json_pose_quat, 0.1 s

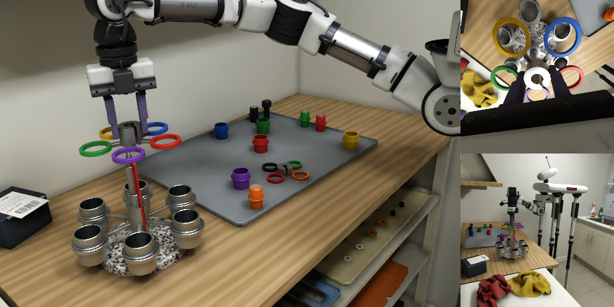R 663 438 261, -1 0 -100, -46 -89 0, 41. Base. Camera 9 853 541, 63 -65 -41, -73 -68 -5
{"arm": {"position": [0.663, 0.438, 0.261], "rotation": [0.001, 0.972, -0.235, -0.004], "gripper": 0.041}, "base": [0.000, 0.000, 0.000]}

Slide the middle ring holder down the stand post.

{"arm": {"position": [0.662, 0.446, 0.261], "rotation": [0.000, 0.972, -0.234, -0.004], "gripper": 0.029}}
